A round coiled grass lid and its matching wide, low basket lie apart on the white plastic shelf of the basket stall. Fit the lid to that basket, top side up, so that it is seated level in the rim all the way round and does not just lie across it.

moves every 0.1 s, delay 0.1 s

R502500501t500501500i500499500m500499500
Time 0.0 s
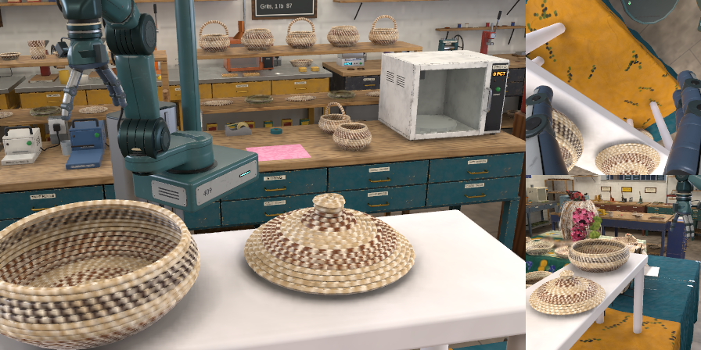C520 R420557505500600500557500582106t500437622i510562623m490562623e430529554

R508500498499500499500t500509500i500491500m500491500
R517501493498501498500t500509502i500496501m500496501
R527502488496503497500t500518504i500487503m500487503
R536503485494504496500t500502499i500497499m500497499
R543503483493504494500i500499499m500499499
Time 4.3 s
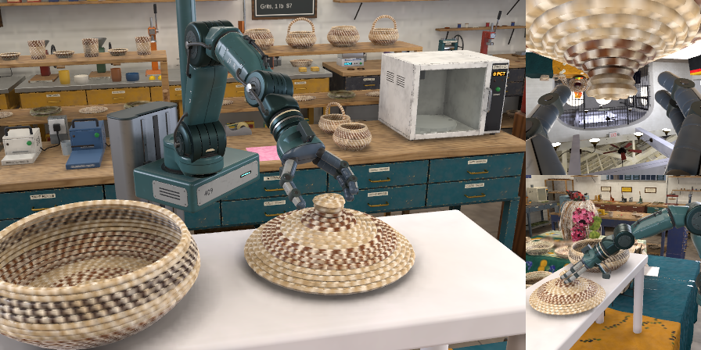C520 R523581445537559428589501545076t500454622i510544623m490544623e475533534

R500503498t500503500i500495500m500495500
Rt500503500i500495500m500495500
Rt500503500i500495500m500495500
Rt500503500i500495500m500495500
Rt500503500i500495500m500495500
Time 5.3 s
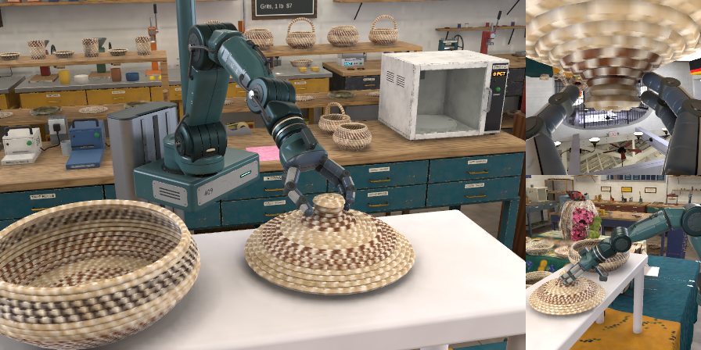C520 R524583444537558428589501545053t500463622i510531623m490531623e475533533

Rt500505500i500495500m500495500
Rt500505500i500495500m500495500
Rt500505500i500499500m500495500
Rt500505500i500501500m500495500
Rt500499500m500494500
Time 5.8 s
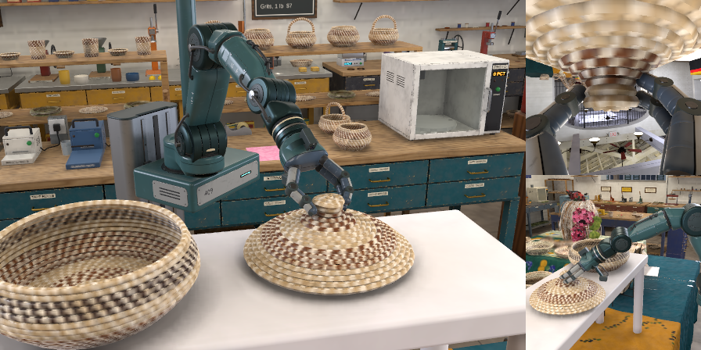C520 R524583444537558428589501545042t500469622i510527623m490524623e475533533

Rt500506499i500494499m500495499
Rt500520494i500483496m500485495
Rt500533487i500475491m500476490
Rt500536484i500473490m500473489
Rt500536484i500472490m500473489
Ri500473490
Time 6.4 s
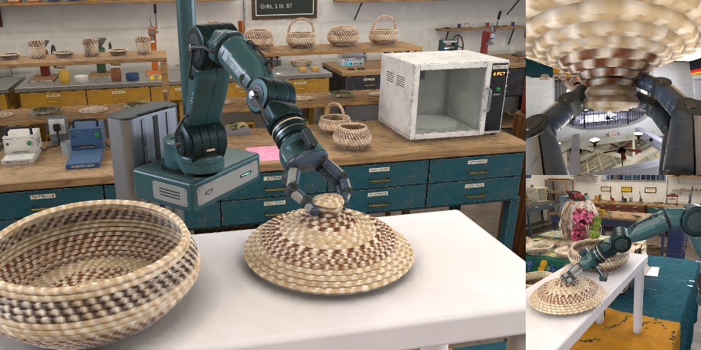C520 R524583444537558428589500545037t500472621i510524623m490522623e475533533

hold
hold
R499498502
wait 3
R499490502
R497479501
R493468501500501500500
R488461499500502500500
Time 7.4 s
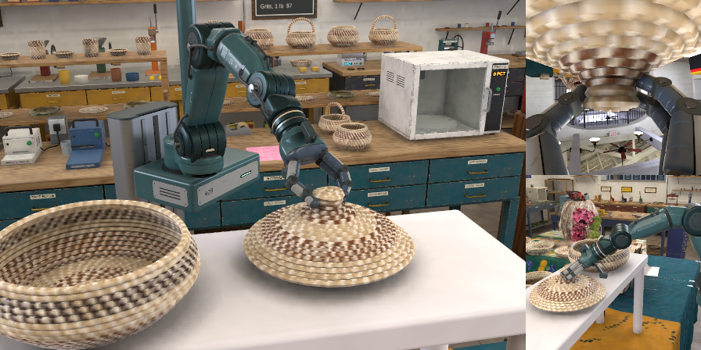C520 R523577444536558427589501545037t500472621i510524623m490522623e473532535

R479458496500504500500
R469459492500507500500
R460466488500509500500
R455474485499509500500
R452481483499510500500
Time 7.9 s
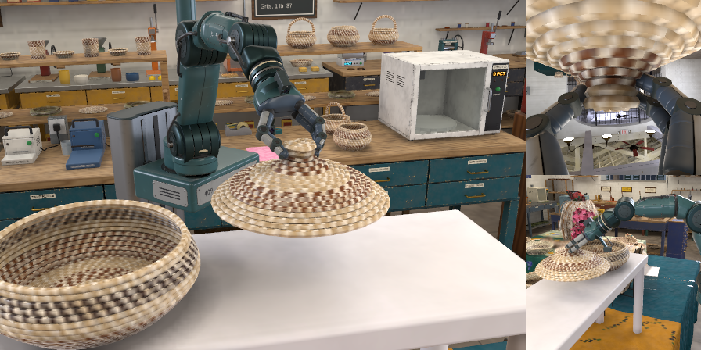C520 R508557440528559424594501535037t500472621i510524623m490522623e466532535

R450487483500511500500
R449491482500511500500
R449494482500511500500
R449496482500511500500
R450497482499511500500
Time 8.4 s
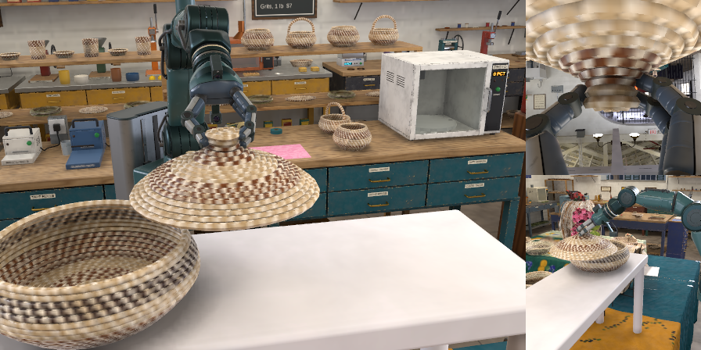C520 R480552430512559420599500516037t500472621i510524623m490522623e460533529

R450499482499511500500
R450501482499510500500
R453503484500509500500
R456504486500507500500
R464505488499505500500
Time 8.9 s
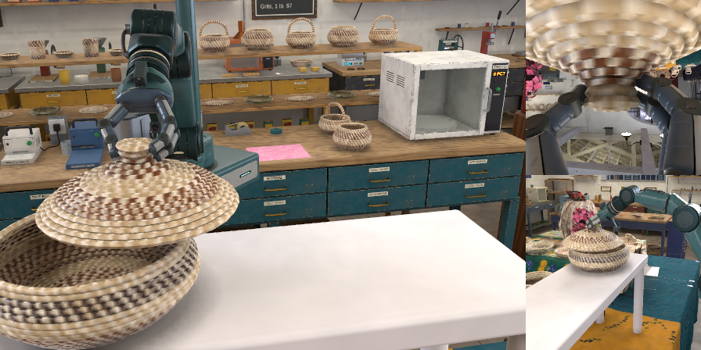C520 R454553420498559419600500498037t500472621i510524623m490522623e452537520

R471505491499504500500
R479506495
R486506497
R493504500
hold
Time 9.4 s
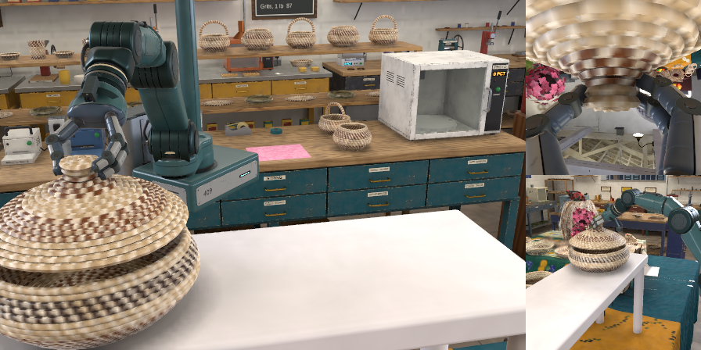C520 R441557415494558419600500493037t500472621i510524623m490522623e447540517

hold
hold
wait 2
R501499502
hold
hold
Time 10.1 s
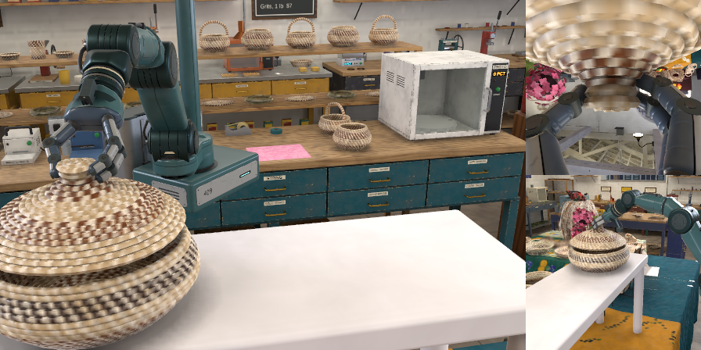C520 R441557415494558419600500493037t500472621i510524623m490522623e447539517

hold
R500500502
R500502502
R500504503
R500504503
R500504502
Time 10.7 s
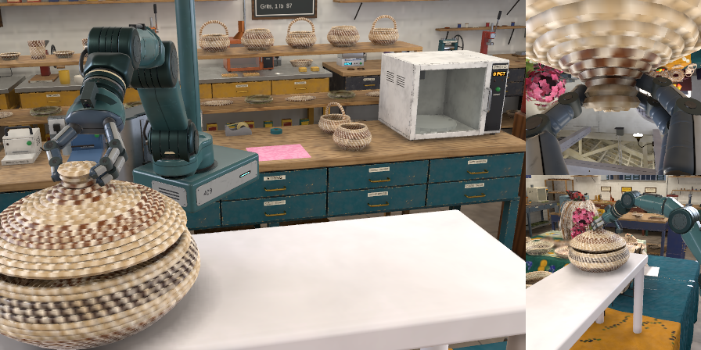C520 R441559415494558419600500493037t500472621i510524623m490522623e447539517

R500504502
R500504502
R500504503
R500504502
R500504502
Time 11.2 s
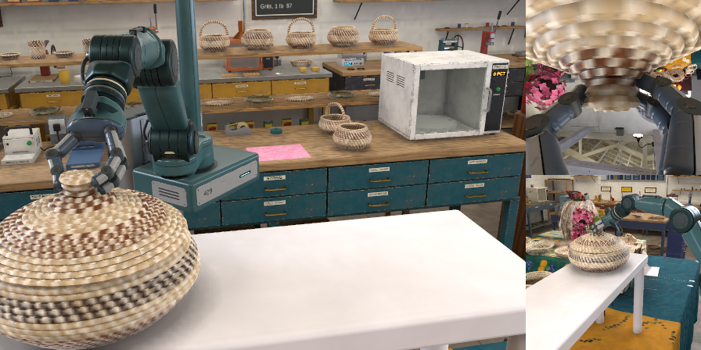C520 R441561415494558419600500493037t500472621i510524623m490522623e447538518

R500505502t500535485m500472488
R500499502
hold
R500499501
hold
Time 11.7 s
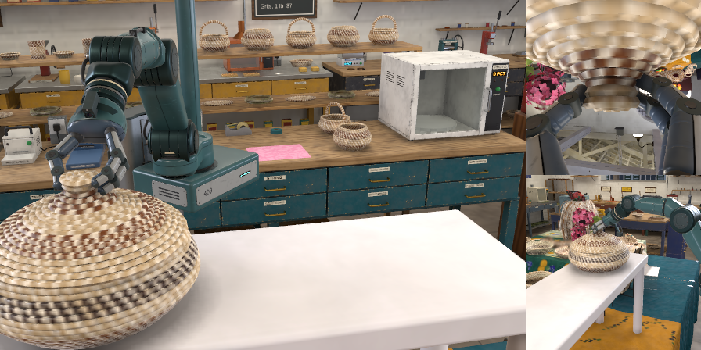C520 R441561415494558419600500493037t500472621i510524623m490522623e447539518

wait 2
Rt500521494i500484496m500484495
Rt500502500i500498500m500498500
Rt500499500i500501500m500501500
Rt500498500i500502500m500502500
Rt500497500i500503500m500503500
Rt500494500i500508500m500510500
Rt500488500i500513500m500516500
Rt500492500i500511500m500513500
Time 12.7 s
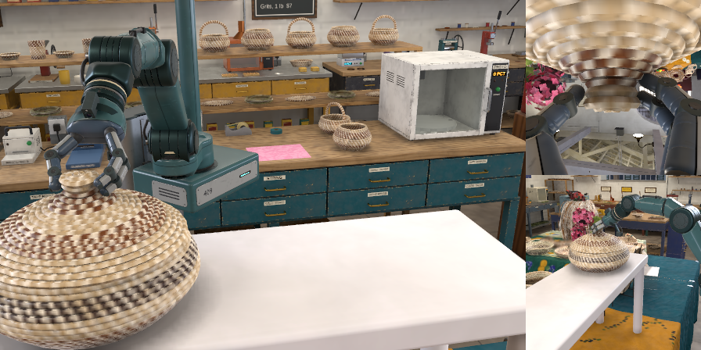C520 R441561415494558419600500493055t500463622i510533623m490532623e447539518

Rt500496500
hold
R500497504
R500492509
R500487515
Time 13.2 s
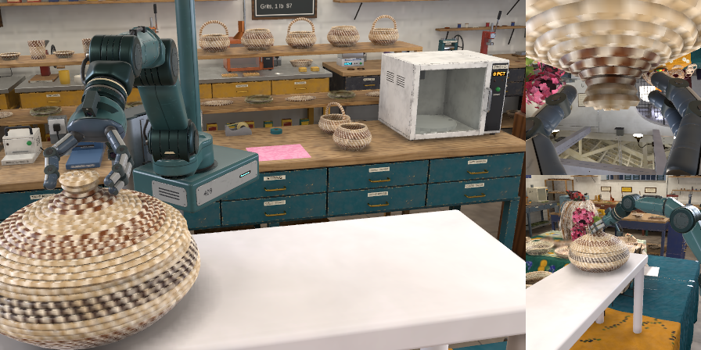C520 R441560416494558419600500493066t500459622i510539623m490539623e447538519

R501482521
R501479526
R501478529
R501480528
R501483526
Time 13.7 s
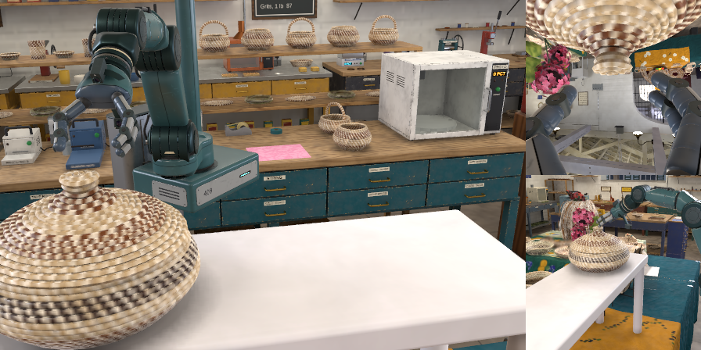C520 R442550429494558419600500493066t500459622i510540623m490539623e448532531

R501486521
R501490517
R501493512
hold
hold
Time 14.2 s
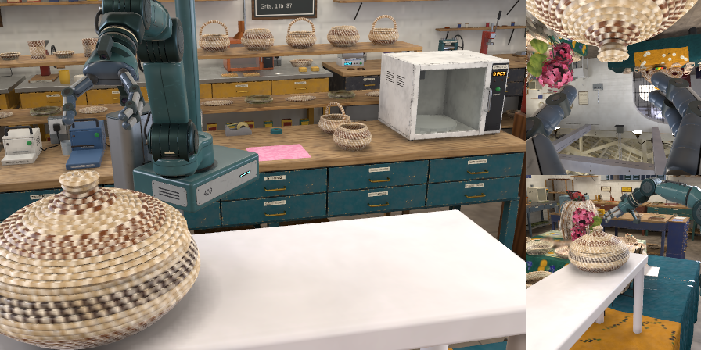C520 R442545436494558419600500493066t500459622i510540623m490539623e448530537

hold
hold
hold
hold
hold
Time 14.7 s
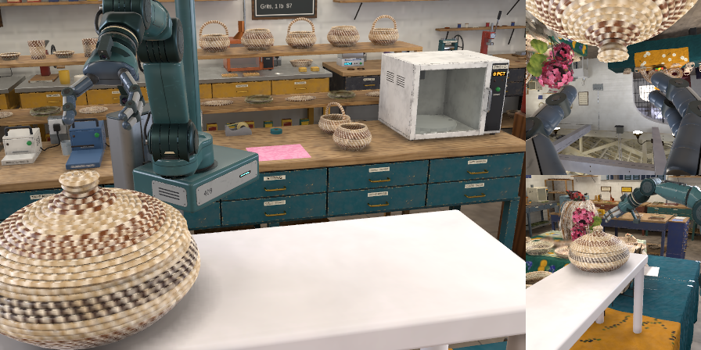C520 R442545436494558419600500493066t500459622i510540623m490539623e448530537

hold
hold
hold
hold
hold
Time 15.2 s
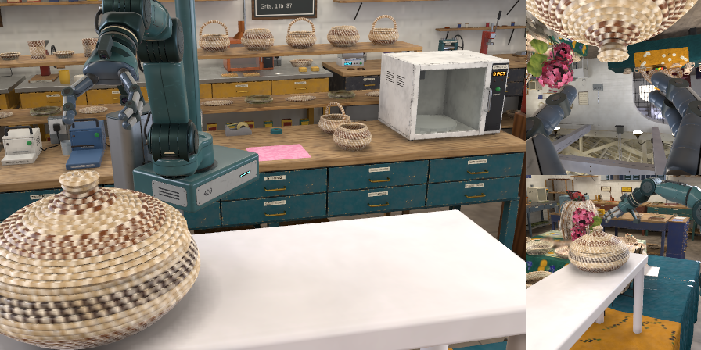C520 R442545436494558419600500493066t500459622i510540623m490539623e448530537

done
